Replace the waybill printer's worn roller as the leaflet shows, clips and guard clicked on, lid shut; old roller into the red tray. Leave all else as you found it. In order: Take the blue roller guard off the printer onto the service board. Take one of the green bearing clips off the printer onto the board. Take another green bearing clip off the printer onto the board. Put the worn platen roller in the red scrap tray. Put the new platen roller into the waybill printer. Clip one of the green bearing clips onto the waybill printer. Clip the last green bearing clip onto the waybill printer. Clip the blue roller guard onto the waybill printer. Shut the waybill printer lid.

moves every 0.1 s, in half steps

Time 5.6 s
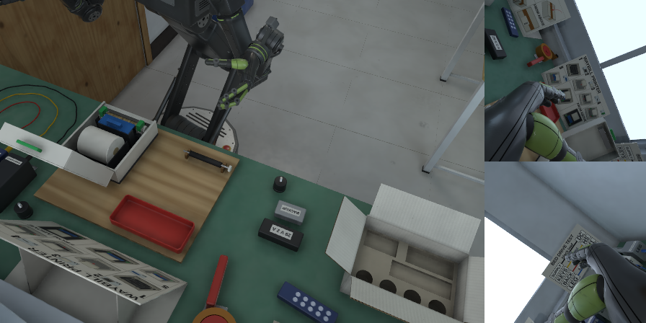C552 R339660511523489403403492478096t515488623i521606624m504606625r487607622l472604602e361728611 L494674448406499465468465588096t515512623i521394624m504394625r487393622l472396602e524732527

R498498501 L498498501
B500502500
B500508501
R503500501 B499516502
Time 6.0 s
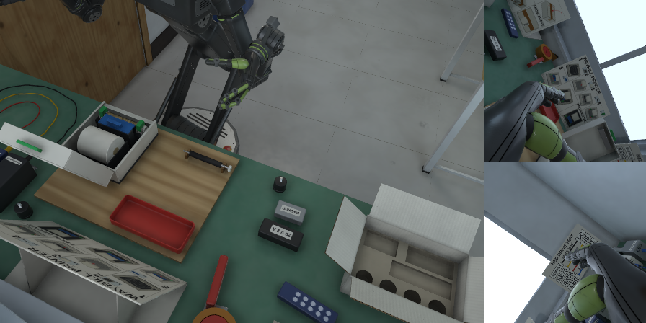C552 R340660510523489403403492478096t515488623i521606624m504606625r487607622l472604602e362727610 L495674448406499465467466588096t515512623i521394624m504394625r487393622l472396602e525732526

B499523503
R509496496 L509502496 B499531504
B499538506
B498544507
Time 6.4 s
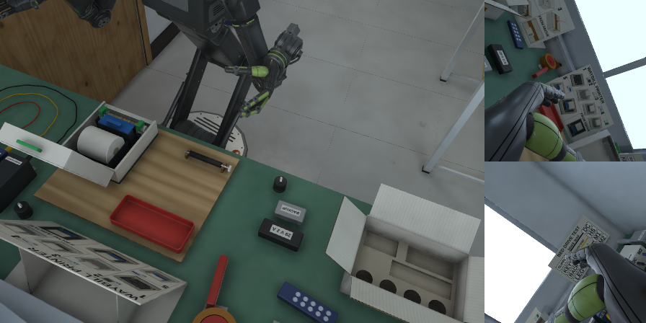C552 R354660500525489404403492476096t515488623i521606624m504606625r487607622l472604602e373728602 L509674440407499464466465588096t515512623i521394624m504394625r487393622l472396602e536732520

B498549507
B498554507
B498558508
B498560508
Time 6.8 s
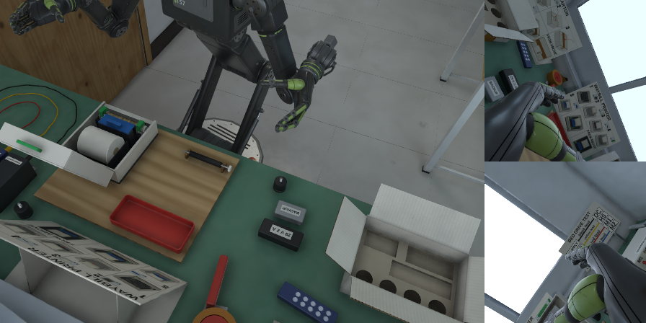C552 R377660484527489404404492474096t515488623i521606624m504606625r487607622l472604602e392728587 L533674428408499462464465587096t515512623i521394624m504394625r487393622l472396602e558732509

B498562508
B498563509
B498564509
B498563508
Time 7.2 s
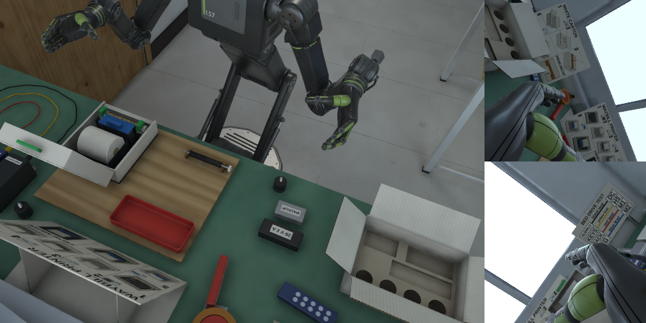C552 R403660467529489405405492471096t515488623i521606624m504606625r487607622l472604602e415728570 L561674415409499459462465586096t515512623i521394624m504394625r487393622l472396602e583732496

B498561508
B498558508
B498554508
B498549507
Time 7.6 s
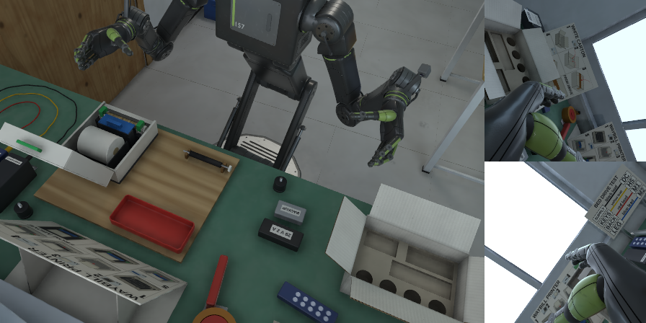C552 R427660452532489406405492469096t515488623i521606624m504606625r487607622l472604602e437728555 L586675403410499457460465585096t515512623i521394624m504394625r487393622l472396602e606732485

B498543506
B498538505
B499531504
B499524503
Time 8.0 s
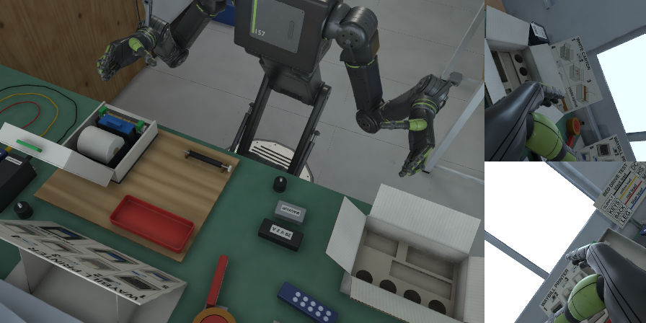C552 R442660443533489406406492468096t515488623i521606624m504606625r487607622l472604602e452728546 L602674397410499456459465584096t515512623i521394624m504394625r487393622l472396602e622732478

B500517503
B500509502
hold
hold
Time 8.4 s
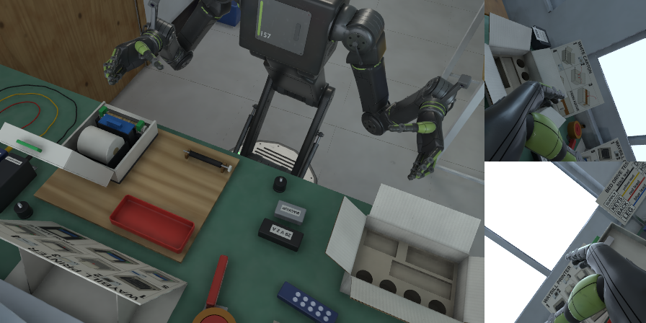C552 R445660441533489406406492467096t515488623i521606624m504606625r487607622l472604602e456727543 L605674395411499455458465584096t515512623i521394624m504394625r487393622l472396602e627732477

hold
hold
hold
hold
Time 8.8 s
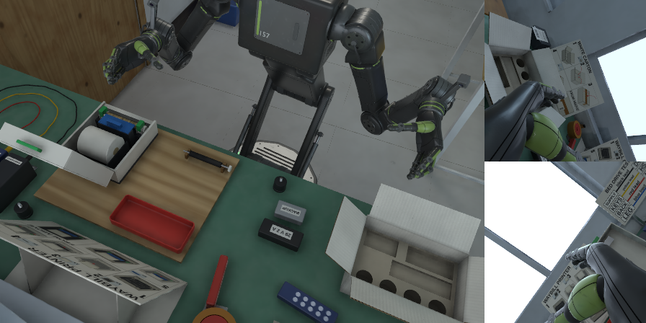C552 R445660441533489406406492467096t515488623i521606624m504606625r487607622l472604602e456728543 L605674395411499455458465584096t515512623i521394624m504394625r487393622l472396602e626732477

hold
hold
hold
Ri499500500m500493500r500499500
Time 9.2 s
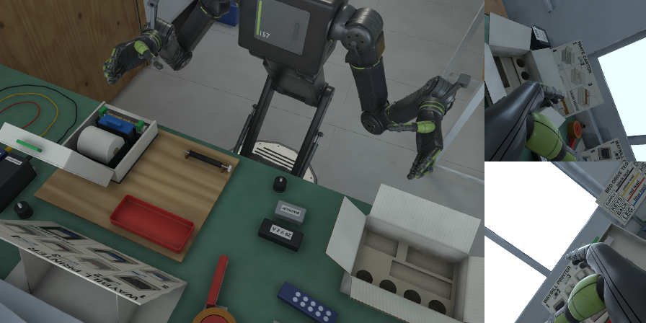C552 R445660441533489406406492467096t515488623i521606624m504606625r487607622l472604602e456728543 L605674396411499455458465584096t515512623i521394624m504394625r487393622l472396602e627732477

Ri497500500m500467494r500480501l501492504
Ri495500500m501444473r501448487l503463506
Ri495500500m502448456r502437457l507439486
Rm501471460r502457447l507445457
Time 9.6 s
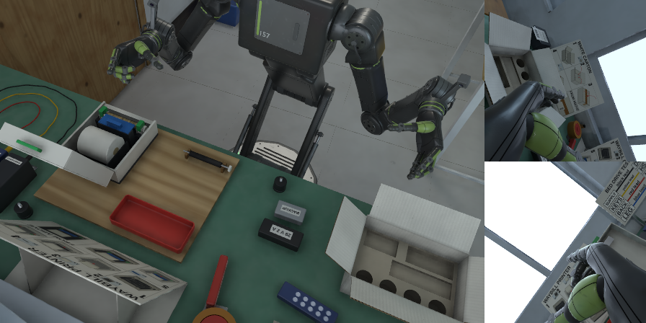C552 R445660441533489406406492467073t515488623i516605624m505547592r489545596l475553601e456728543 L605674396411499455458465584096t515512623i521394624m504394625r487393622l472396602e627732477

Rm501491478r502485460l505472453
Rm501498493r501498486l501496471
Rm500500494r500500498l500500493
Rm500500495r500500498l500500498
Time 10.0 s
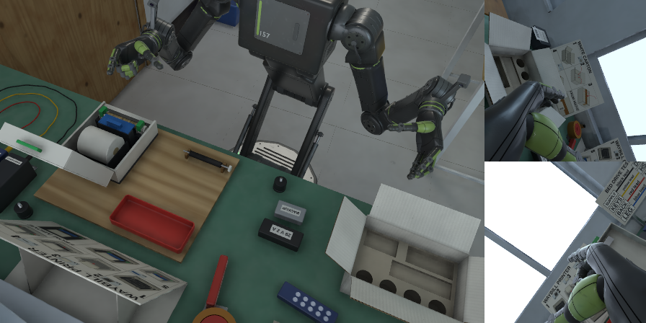C552 R445660441533489406406492467072t515488623i515605624m506544576r490540570l479538562e456728543 L605674396411499455458465584096t515512623i521394624m504394625r487393622l472396602e627732477

Rr500500498l500500498
Rr500500498l500500498
Rt500502501i500496501r500500498l500501499
R500504500505500504500t500512502i500483502
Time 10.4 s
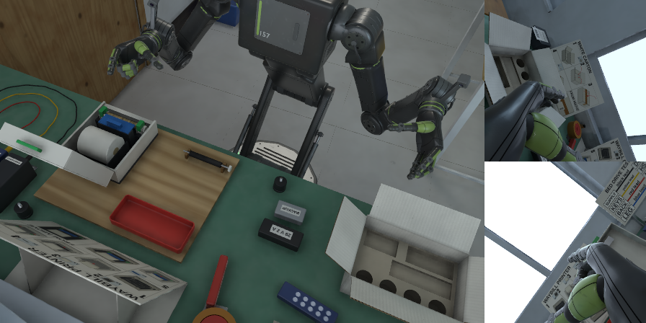C552 R445660441533490406406492467070t515489623i515603624m506543574r490540567l479539560e456728543 L605674396411499455458465584096t515512623i521394624m504394625r487393622l472396602e627732477

R499510498512502507500t500512501i500483501
R498518497519502511500t500513501i500487501
R497524495525502517500i500489500
R493530497529502519500i500488500
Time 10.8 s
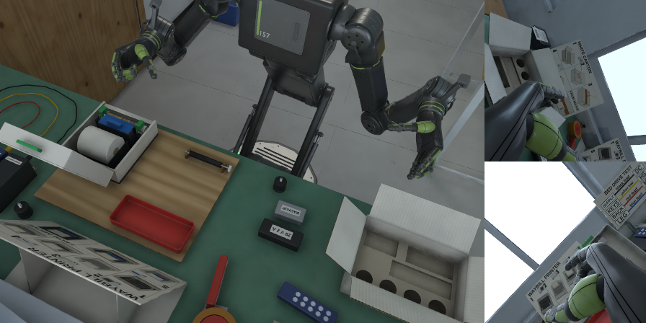C552 R445666440532508406406487467044t515504626i515584626m506543574r490540566l479539560e451724544 L605674396411499455458465584096t515512623i521394624m504394625r487393622l472396602e627732477

R493532500532502520500t500502498
R491532504532500520500t500507499i500488500
R490530507530500521500t500510500i500488500
R489528509530498521500t500511500i500489500
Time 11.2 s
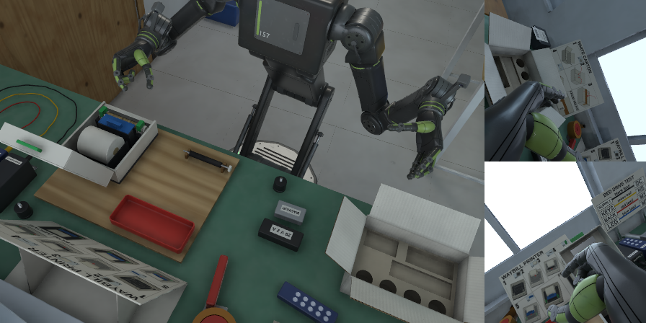C552 R442674441528534410409481464030t515511625i515569626m506543574r490540566l479539560e443717548 L605674396411499455458465584096t515512623i521394624m504394625r487393622l472396602e627732477

R489528512530496521500t500511500
R485528514532496520500t500510500
R485528514531496518500t500511500
R485526517529494519500t500502499i500498499e469454522
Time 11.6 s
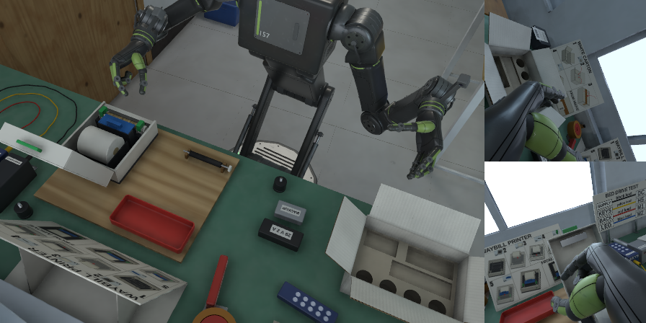C552 R439681444523558422413477457015t515524625i515565626m506543574r490540566l479539560e435708552 L605674396411499455458465584096t515512623i521394624m504394625r487393622l472396602e627732477

R484528520529492519500t501515496i502484495m500500499r500500498l500500498e471452528
R481524522529492519500t500505500i499500500m500500501r500500499l501500500
R479524523529490519500t501516496i502487496m500500499r500500499l500500499
R479524523527488520500t499495502i499509503m500501500
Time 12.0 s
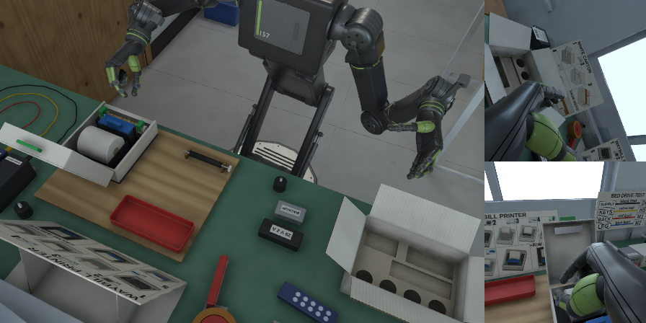C552 R434688449518577438420475446000t516535622i517555623m506543574r490540565l479539559e430698557 L605674396411499455458465584096t515512623i521394624m504394625r487393622l472396602e626732477

R479522523526488519500t499497501m500501500r500500501l500500501
R477522524528486518500i498510502m500500501
R475522523526484519500i499504500
R473524520526484519500
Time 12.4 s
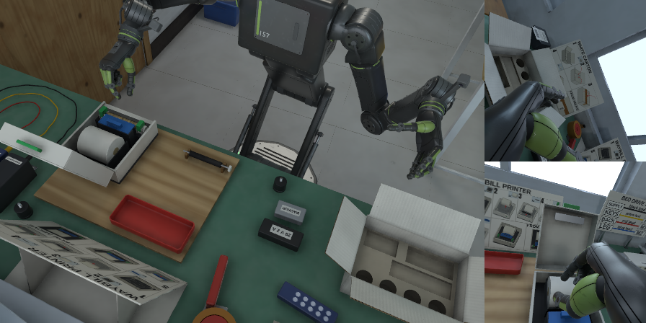C552 R429694455511590457430476432010t515529624i515564625m506544575r490540566l479539560e427690561 L605674396411499455458465584096t515512623i521394624m504394625r487393622l472396602e626732477

R473524517525484520500
R474528515525484520500
R473532510526486521500
R477534505524486523500
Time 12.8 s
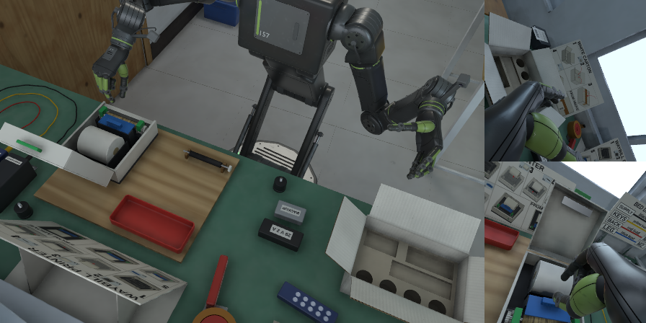C552 R422701458500597476442481421010t515529624i515564625m506544575r490540566l479539560e425686561 L605674396411499455458465584096t515512623i521394624m504394625r487393622l472396602e626732477

R479536501524486523500
R484536498524488523500
R488534496524490523500
R492534495524490523500
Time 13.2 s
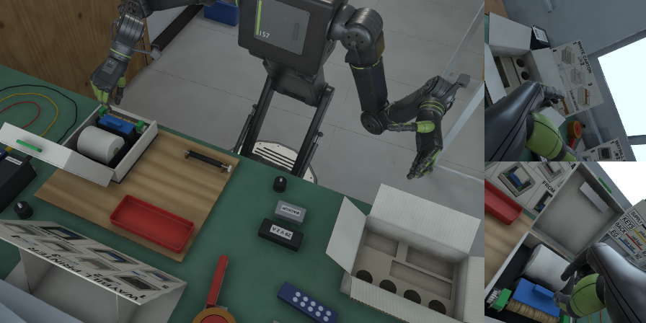C552 R418709459485599494452487413010t515529624i515564625m506544575r490540566l479539560e425688556 L605674396411499455458465584096t515512623i521394624m504394625r487393622l472396602e627732477

R496532493525490524500
R502528492524492523500
R505522490523494521500
R506514491518494517500
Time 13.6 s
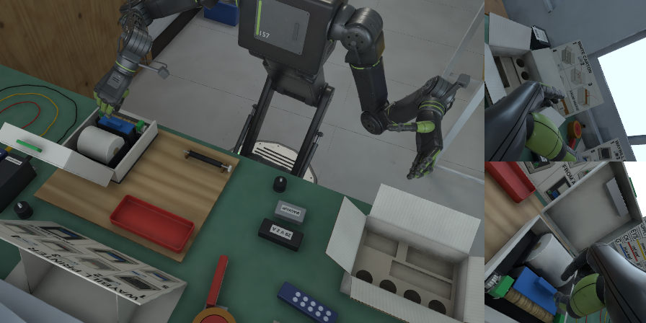C552 R418715457469594510459496409010t515529624i515564625m506544575r490540566l479539560e425691547 L605674396411499455458465584096t515512623i521394624m504394625r487393622l472396602e627732477

R507506496512496511500
hold
R503500501501500502500
hold
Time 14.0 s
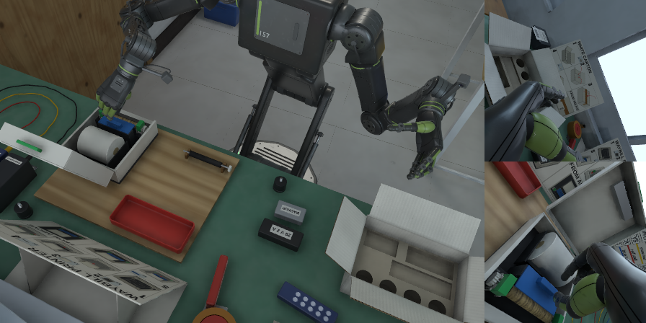C552 R418716457465593514460499408010t515529624i515564625m506544575r490540566l479539560e426692544 L605674396411499455458465584096t515512623i521394624m504394625r487393622l472396602e627732477

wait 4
R499496503
hold
hold
R493512500500502500500
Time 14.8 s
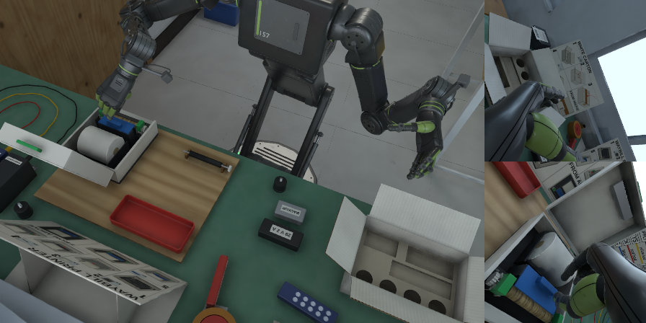C552 R418716457465593514460498408010t515529624i515564625m506544575r490540566l479539560e426692544 L605674396411499455458465584096t515512623i521394624m504394625r487393622l472396602e627732477

R487524499
R490530499
R497532499t500505500i500496500
R501528502
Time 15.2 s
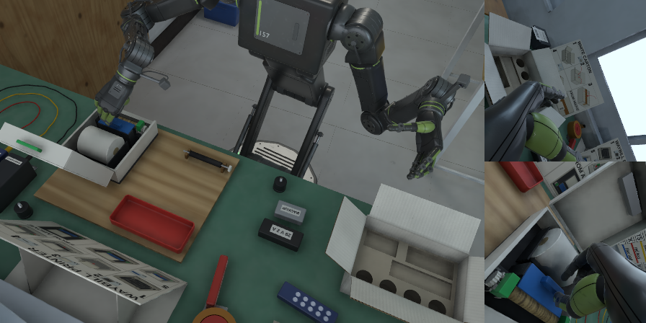C552 R416722456465593514459499409009t515530624i515564625m506544575r490540566l479539560e427694545 L605674396411499455458465584096t515512623i521394624m504394625r487393622l472396602e627732477

R501524502i500496500
R501512502t500504500i500496500
R501504502t500499500i500496500
Ri500496500
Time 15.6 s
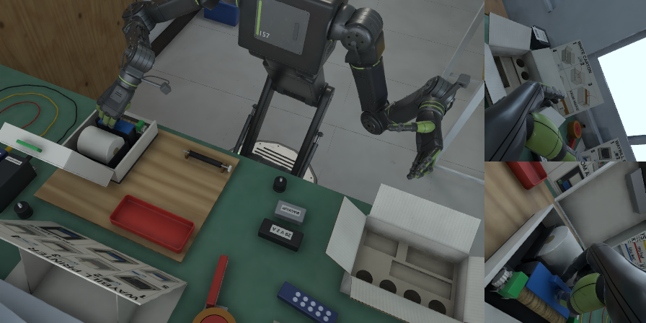C552 R416725456465593514459498409003t515533624i516559625m506544574r490540566l479539560e427695546 L605674396411499455458465584096t515512623i521394624m504394625r487393622l472396602e627732477

Rt500501500i500498500
Rt501509498i501493498m500500499r500500499l500500499
Rt502517495i503486494m500500497r500500497l500500497
Rt503521493i504481492l501500497
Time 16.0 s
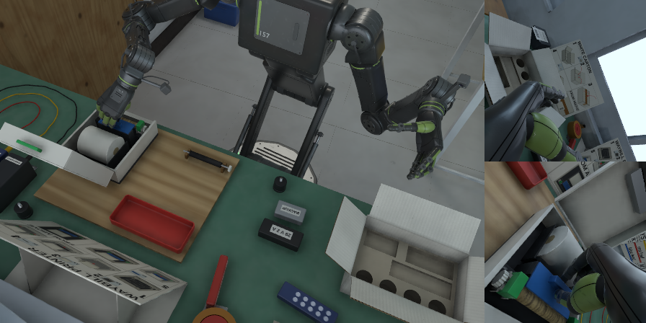C552 R416726456465593514459498409001t515534624i516557625m506544573r490540565l478539559e427695546 L605674396411499455458465584096t515512623i521394624m504394625r487393622l472396602e627732477

Rt502517494i503485493m500500497r500500497
R500496500t501509497i500492497m500500497r500500497l501501497
R502484499500500500500t500510497i498490496m500500497
R502468499t500507498i500492497m500500497r500500497
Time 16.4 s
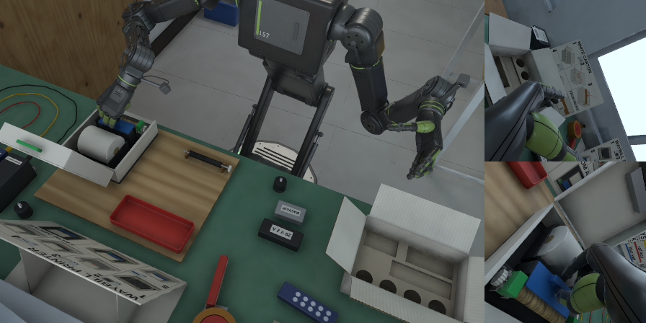C552 R416725457466593514459499409001t516535624i517557625m506544569r490540561l479540555e427695546 L605674396411499455458465584096t515512623i521394624m504394625r487393622l472396602e627732477

R503450498t500510497i501490496m500500497r500500497l500500498
R511444491497500502500t500512496i501489496m500500497l500500498
R533468467492500503500t501508497i501494498m500500497r500501497l500500498
R557488441489500505500t501509497i501494498m500500497l500501498
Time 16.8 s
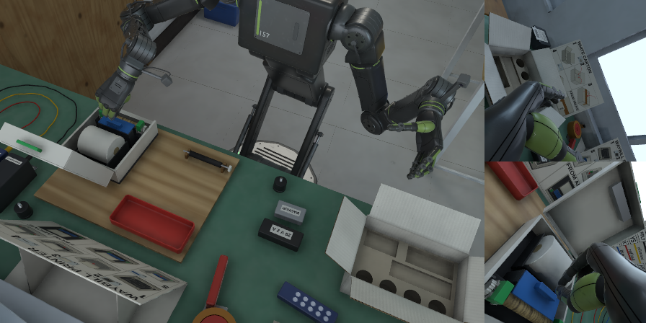C552 R419716453464593511459495409000t515540623i517551623m506544566r490540558l479540553e427694541 L605674396411499455458465584096t515512623i521394624m504394625r487393622l472396602e627732477

R557496441489500505500t499500502i499502503m500500508r500500508l500499507
R530498469
Rt500501501i500499501
Rt501503499i501495498
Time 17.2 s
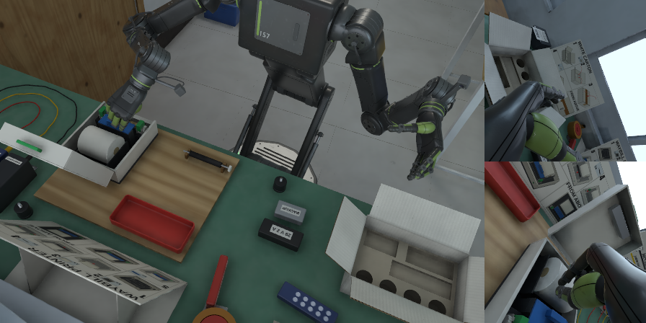C552 R427715444462592507459490409000t515540625i516553626m506544573r490540566l479539559e430698532 L605675395411499455458465584096t515512623i521394624m504394625r487393622l472396602e627732477

Rt501509497i502489496m500500499r500501499l500500499
R492498513502500499500t501506498i501493498m500500499
R479496526503500498500t500498499i499503500m500499500r500500499l500500499
R464496540508500497500t500490500i498511500m500500501r500500501l500500501
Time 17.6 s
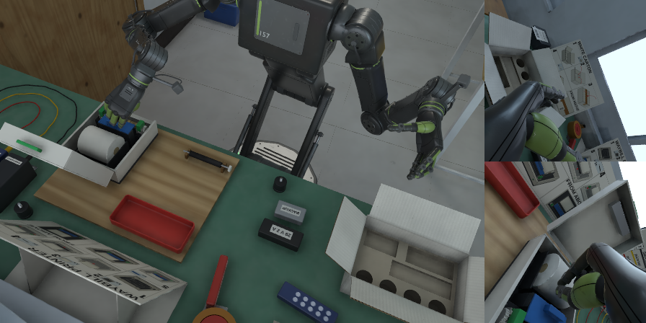C552 R424715447463592508459492409000t515540624i517552626m506544573r490541565l478539559e429697535 L605674395411499455458465584096t515512623i521394624m504394625r487393622l472396602e627732477

R457498547509500496500t500489500i498515500
R462504544507500496500i499512499m500500501
R475508531505500497500
R486506516
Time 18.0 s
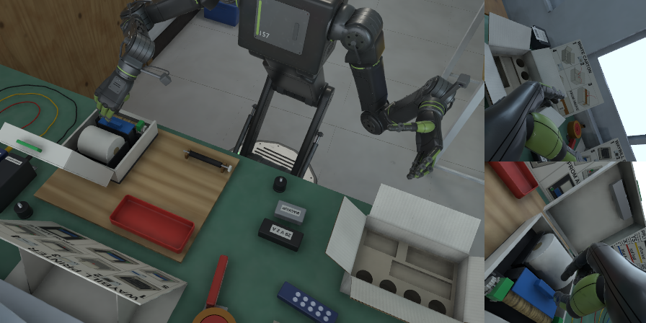C552 R417716456465593513459498409009t515529624i515564625m506543574r490541566l478539560e426693544 L605674396411499455458465584096t515512623i521394624m504394625r487393622l472396602e627732477

hold
hold
hold
R501512502
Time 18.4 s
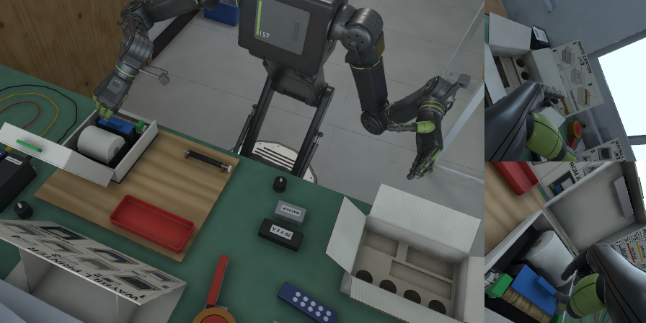C552 R416717456465593514459498409010t515529624i515565625m506543574r490541566l478539560e426693544 L605674395411499455458465584096t515512623i521394624m504394625r487393622l472396602e627732477

R501526502
R501530502
R500526500t500505500i500496500
R500522500
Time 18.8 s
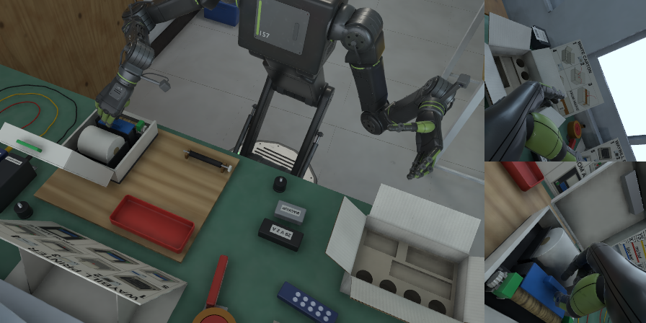C552 R416723456465593514459498409007t515531624i515563625m506543574r490541566l478539560e427695545 L605674396411499455458465584096t515512623i521394624m504394625r487393622l472396602e627732477

R501518502
R501510502i500496500
R501502502t500499500i500496500
Ri500496500
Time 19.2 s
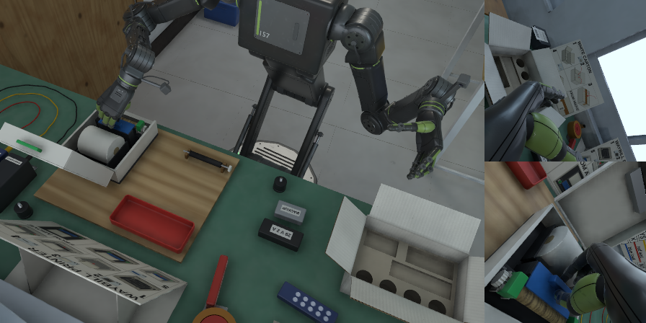C552 R416726456465593514459498409003t515533624i516559625m506543574r490541566l478539560e428696546 L605674396411499455458465584096t515512623i521394624m504394625r487393622l472396602e627732477

Ri500496500
Rt501506498i501495498
Rt502521493i503481492m500500497r500500498l501500498
Rt504533485i506470483r500500497
Rt505536482i507466480m500500497l501500497
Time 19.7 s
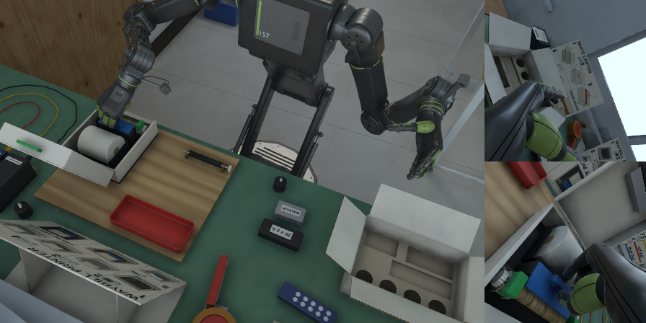C552 R416726456465593514459498409000t515535623i516556625m506544572r490541564l479539558e428696546 L605674396411499455458465584096t515512623i521394624m504394625r487393622l472396602e627732477

R500496500m500500497r500500497l501500497
R500486500m500500497r500500497
R500474500m500500497l500500498
R502464499m500500497r499500497l500500498
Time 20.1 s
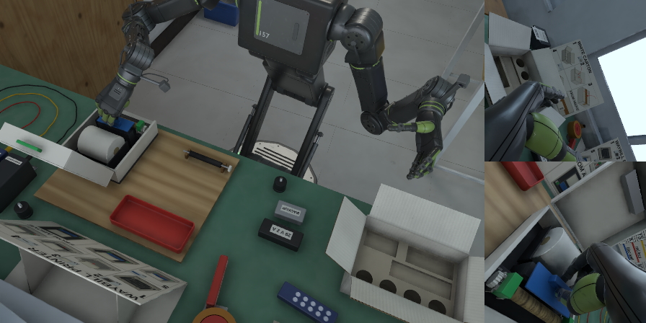C552 R416722456465593514459498409000t515536623i517556625m506544568r491540561l479539555e427695546 L605674395411499455458465584096t515512623i521394624m504394625r487393622l472396602e627732477

R503472501
R501484502m500500497r500500497l500501498
hold
Rm500500497r500501498l500501498
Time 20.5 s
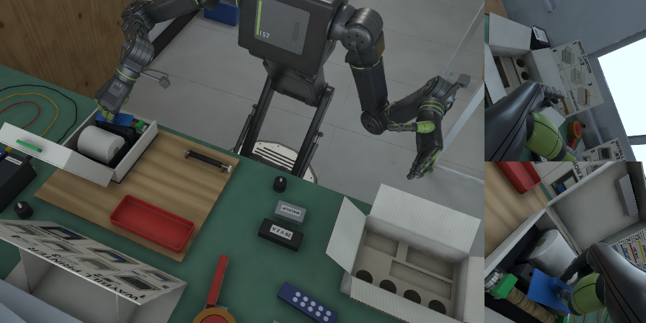C552 R416720456465593514459498409000t511536623i517556625m507544565r490540558l479540553e427694545 L605674396411499455458465584096t515512623i521394624m504394625r487393622l472396602e627732477

hold
Rt511534483m500501498
R501496502t512531485i506470483r500501499l500501499
R502482499t512525490i504476488m500501499
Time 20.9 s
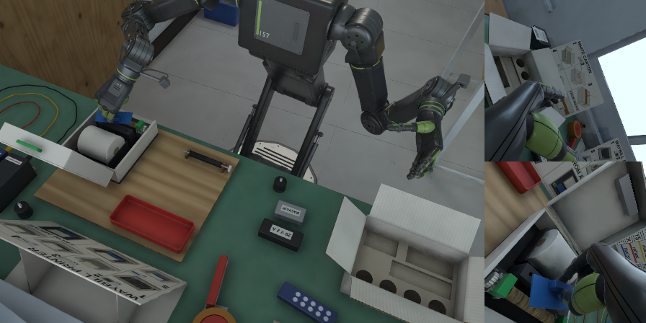C552 R416719456465593514459498409000t510536623i517555625m507545563r490541557l478541551e427694545 L605674396411499455458465584096t515512623i521394624m504394625r487393622l472396602e627732477

R509470492498500501500t512520492i503481491r500501499
R533478469493500504500t511518494i503484493r499501499
R555492445489502505500t509516494i502486494
R569498429487502506500t505514495i502487495r500501499
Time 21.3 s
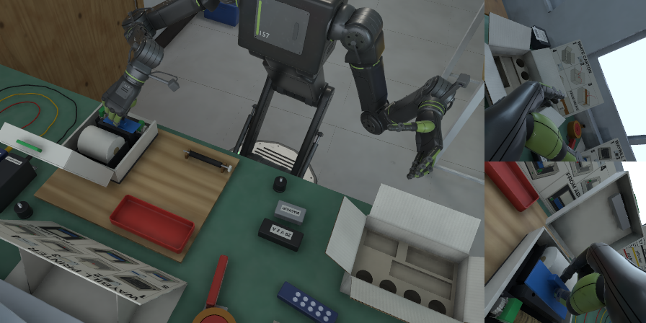C552 R424716448463593509458492410001t517535624i516556625m507545563r490542556l478542551e428697537 L605674396411499455458465584096t515512623i521394624m504394625r487393622l472396602e627732477

R573498424485500507500t503513496i501488496e528526422
R576500422484500508500t501512496i502489496e533522422
R574500423484500508500t501511497
R575504425484500508500t500511497
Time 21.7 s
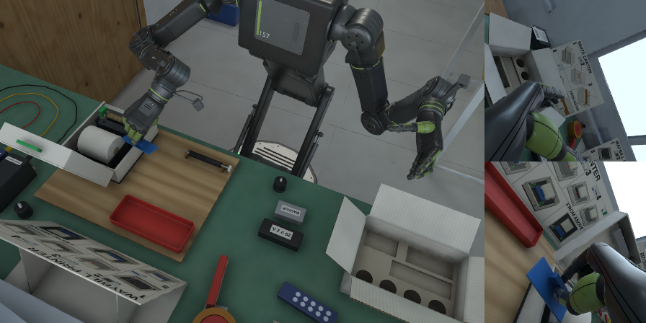C552 R441716430457590498459479411001t517534624i516557625m507545563r490543556l478542551e436702519 L605674395411499455458465584096t515512623i521394624m504394625r487393622l472396602e627732477

R571516430484500508500
R553546446487500506500i501490497
R534578468
R516592487t501511497
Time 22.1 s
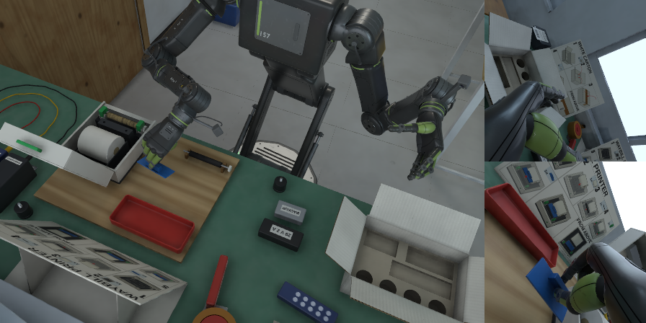C552 R451728418454589492460472413001t517535624i516557625m507545563r490543556l478542551e446709510 L605675395411499455458465584096t515512623i521394624m504394625r487393622l472396602e627732477

R504584500497498499500t501510497e511526521
R500564504e505516518
R498540504t500508498i501492497
R499520503t500503499i500497499
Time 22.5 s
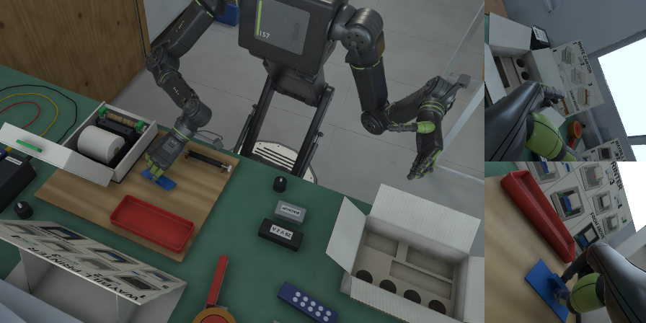C552 R451741418454588491461471413001t516535624i516557625m507545563r490543556l478542551e448713513 L605674395411499455458465584096t515512623i521394624m504394625r487393622l472396602e627732477

Rt500499500i500501500
Rt501497500i500503500
R498502504t501495500i500505500
Rt500493500i499507499m500498503r500498504l500499504
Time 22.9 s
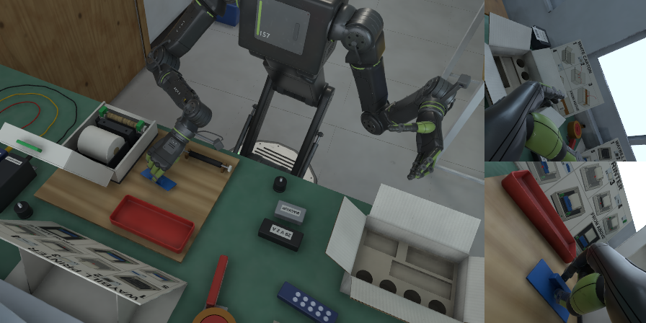C552 R451741418454588491461471413005t516533624i516561626m507545563r490543556l478542551e448714514 L605674395411499455458465584096t515512623i521394624m504394625r487393622l472396602e626732477

Rt500492501i499505500m500497505r500499503l500499503
Rt500492501m500500506r500498507l501498506
Rt500493501m500500504r500499504l500499503
Ri500499500m500500503l500500503
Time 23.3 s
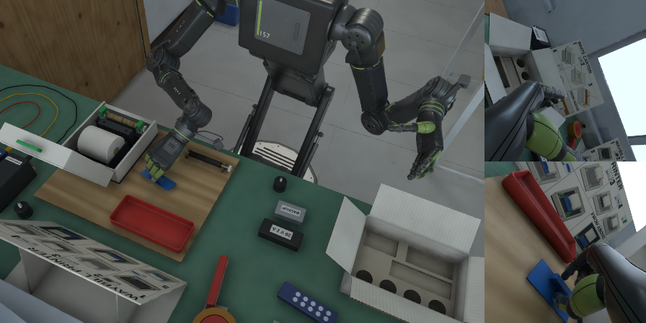C552 R452741418454589491461471413012t515528624i515566626m507543569r490540562l478540557e448714514 L605674395411499455458465584096t515512623i521394624m504394625r487393622l472396602e626732477

Rt500495501m500500502r500500502l500500502
Rm500500502r500500502
Rm500500502
R497498502t501497501m499500502r500500502l501500501
R497480502m499500502
R497458502t501499501m500500502r500500502
